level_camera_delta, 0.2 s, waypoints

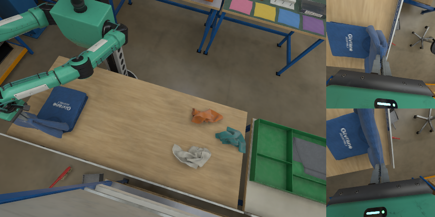R -852 908 337, -3 100 -10, -28 -10 -95, 4. L -672 904 287, -3 100 -9, -27 -10 -96, 5. Base. Camera 2123, 7 93 37, 100 -8 0

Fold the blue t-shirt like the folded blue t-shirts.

R496522487492500503496 L497523487491500503495 B500500500
